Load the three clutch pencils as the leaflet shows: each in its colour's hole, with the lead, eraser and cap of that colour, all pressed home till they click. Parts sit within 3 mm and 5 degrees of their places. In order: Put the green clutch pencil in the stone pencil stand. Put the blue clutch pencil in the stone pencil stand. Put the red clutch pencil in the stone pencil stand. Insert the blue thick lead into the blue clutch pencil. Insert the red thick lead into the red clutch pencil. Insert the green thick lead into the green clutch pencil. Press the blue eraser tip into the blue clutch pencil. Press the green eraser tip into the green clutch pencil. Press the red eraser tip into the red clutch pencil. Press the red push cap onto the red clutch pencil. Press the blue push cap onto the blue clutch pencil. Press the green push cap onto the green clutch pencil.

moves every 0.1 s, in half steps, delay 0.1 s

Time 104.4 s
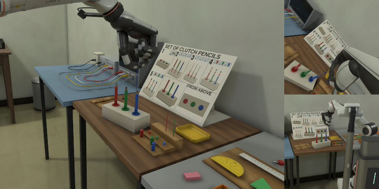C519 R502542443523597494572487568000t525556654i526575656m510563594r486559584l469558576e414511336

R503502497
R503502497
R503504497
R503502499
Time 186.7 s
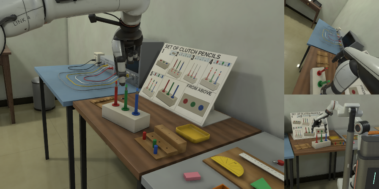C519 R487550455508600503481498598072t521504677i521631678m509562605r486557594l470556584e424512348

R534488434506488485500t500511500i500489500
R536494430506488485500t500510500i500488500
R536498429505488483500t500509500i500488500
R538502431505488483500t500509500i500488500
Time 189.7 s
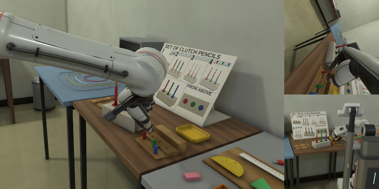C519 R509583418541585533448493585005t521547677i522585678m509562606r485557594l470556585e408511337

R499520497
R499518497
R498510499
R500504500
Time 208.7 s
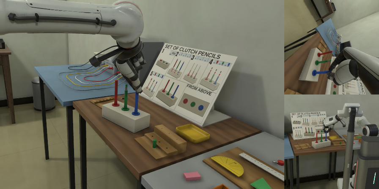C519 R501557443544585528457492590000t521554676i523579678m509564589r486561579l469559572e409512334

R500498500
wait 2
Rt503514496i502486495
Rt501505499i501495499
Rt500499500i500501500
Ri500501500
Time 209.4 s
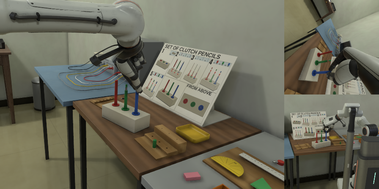C519 R501557443544585528457493590000t521552677i523580678m509564589r486561579l469559572e409512335

Rt500499500i500502500
Rt500498500i499502500
Rt500497499i499504499
Rt500497499
Rm500498504r500498503l501498503
Rt500499501m500499506r500498505l500498504
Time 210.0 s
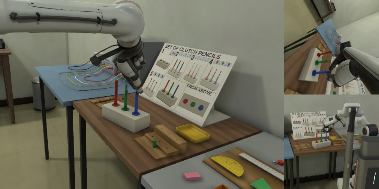C519 R501557443544585528457493590005t521548676i522584677m509564589r486561579l469559572e409511335

R501496498i500501501m500499511r500497510l501498508
R502476496m500499509
R502458490m499501506r500500505l501500503
R512460466m499500503r500500503l500500502
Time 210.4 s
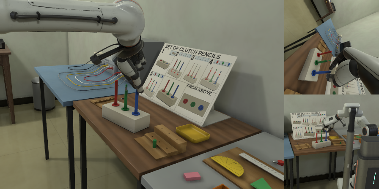C519 R501555443544585528457493590006t521547677i522586678m509562600r486558589l469556580e409511335

R525476441m500500503r500500503l500500502
R537490418l500500502
R542500405m500500503r500499502l501500502
R539518406
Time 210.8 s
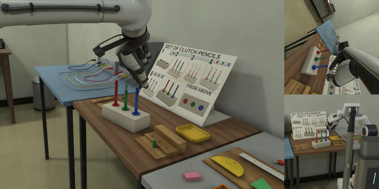C519 R505549431544585529457492590006t521547677i522586678m509562604r486558592l469556582e407512335

R536540413l501499501
R529568430l501499501
R522586448
R515592463
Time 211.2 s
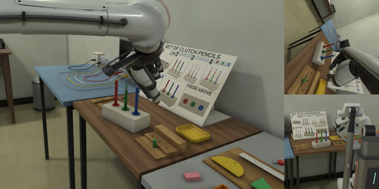C519 R513560412544585529457492590006t521547677i522586678m509562606r486557594l470555584e405512337

R512582470
R509560480
R503538488
R500526496
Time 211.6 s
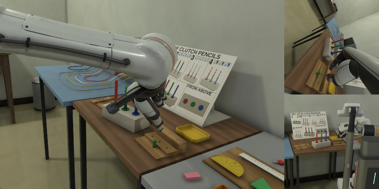C519 R516575407544585528457492590006t521547677i522586678m509562606r486557594l470555584e406512338

R499520497
R499512497
hold
hold
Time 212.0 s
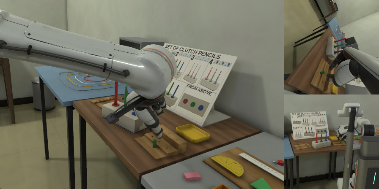C519 R516580406544585528457493590006t521547677i522586678m509562606r486557594l470555584e406512338

hold
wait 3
R502512501
R502524501
R500528500
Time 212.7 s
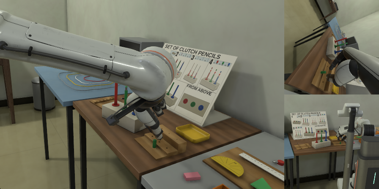C519 R516582406544586527457493590006t521547677i522586678m509562606r486557594l470555584e407512339

R498522499
R500518500
R501518498
hold
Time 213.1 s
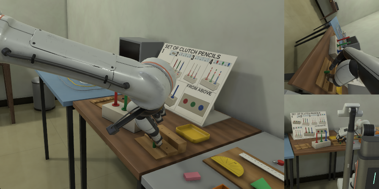C519 R516586406544586528457493590006t521547677i522586678m509562606r486557594l470555584e408511339

hold
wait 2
Rt500503500i500496500
Rt500506500i500494500
Ri500494500
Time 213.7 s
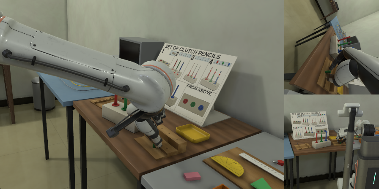C519 R516587406544586528457493590003t521549677i522583679m509562606r486557594l470555584e408511339

Rt500505500i501494500
Rt501504498i501495498m500500499
Rt501511496i502488495m500500496r500501497l500501497
Rt502519493i503482492m500499495r500500496l501500496
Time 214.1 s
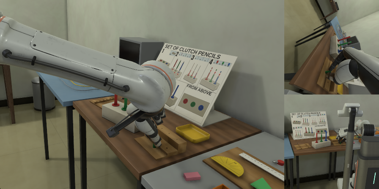C519 R516587406544585528457493590000t521552677i523580679m509562606r486557594l470555584e408511339

Rt502520493i503481493m500500495r500500496l501501496
Rm500500495r500500496l501501496
Rm500500496r500500496
Rm500500496r500501496l500501497
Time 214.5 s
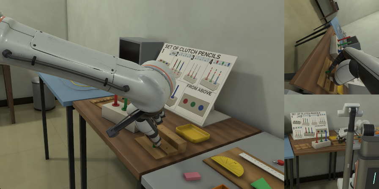C519 R516587406544585528457493590000t521553676i523579678m509562598r486557588l470557579e408511339

Rm500500496r500501496l500501497
Rm500500496r499501496l500501497
R500496500m500500496r499501496l500501497
R500478500m500500496
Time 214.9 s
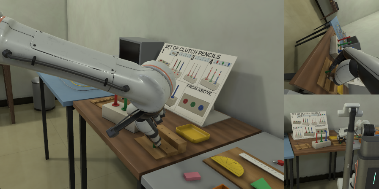C519 R516587406544586528457493590000t521553676i523579678m509562594r486558583l470558575e408511339

R497454501m500501497r500502498l500501498
R493438506
R492428514
R489418521m500501499r499502499
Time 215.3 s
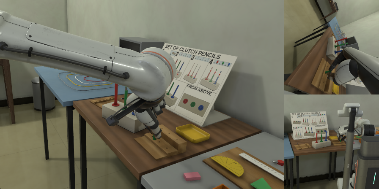C519 R516579407544585528457493590000t521553676i523579678m509563590r486560580l469559572e406512338

R484412528
R482406532
R479410535
R474420546
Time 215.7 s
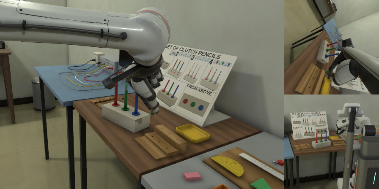C519 R513560413544586527457493590000t521553676i523579678m509565589r485561580l469559572e404512337

R466436560
R458458574
R453478582501498498500
R452492584
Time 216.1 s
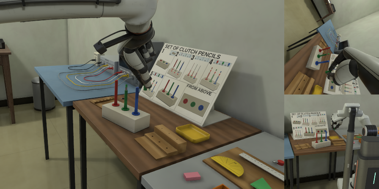C519 R504546428544586526458494590000t521553676i523579678m509565589r485561580l469559572e406512334

R450498583
R452500578
R457500571
R471506549
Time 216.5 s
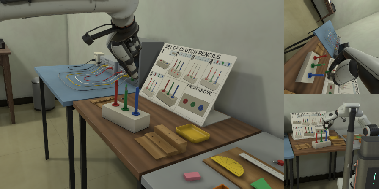C519 R495545444544586526457495590000t521553676i523579678m509565589r485561580l469559572e409512334

R484512528
R493516512
R497518503
Rt503518494
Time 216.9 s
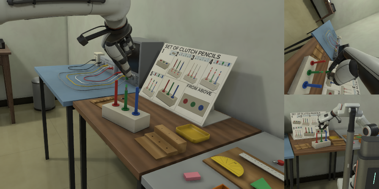C519 R491548452544585527457494590000t521553676i523579678m509565589r485561580l469559572e410511334

hold
hold
hold
hold
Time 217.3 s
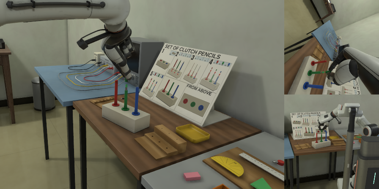C519 R490549452544585528457493590000t521553676i523579678m509565589r485561580l469559572e410512333

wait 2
R500506500
R500512500
R501512498
R501508498
R501506498
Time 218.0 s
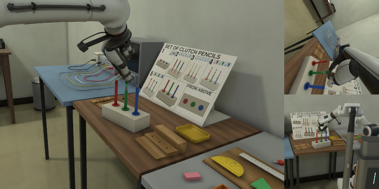C519 R491551452544585528457493590000t521553676i523579678m509565589r485561580l469559572e410512333

R500506500
R500506500
R501506498
hold
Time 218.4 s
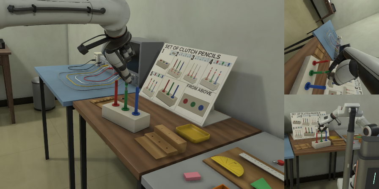C519 R491552453544585528457493590000t521553676i523579678m509565589r485561580l469559572e410512333

hold
hold
R499508497
R499518497
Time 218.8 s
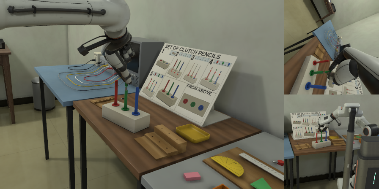C519 R491553453544585528457493590000t521553676i523579678m509565589r485561580l469559572e410512333

R499522497
R501518498
R501516498
R500516500
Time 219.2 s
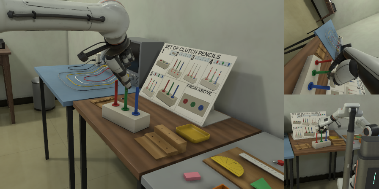C519 R491557453544585528457493590000t521553676i523579678m509565589r485561580l469559572e409512333

R500516500t505518494
R501512498
R501504498
R501496498
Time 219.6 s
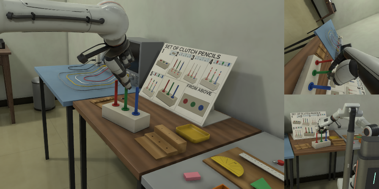C519 R491558452545585528457493590000t520553676i523579678m509565589r485561580l469559572e409512332

hold
hold
Rt503514496i502486495
Rt501505499i501495499
Rt500499500i500501500
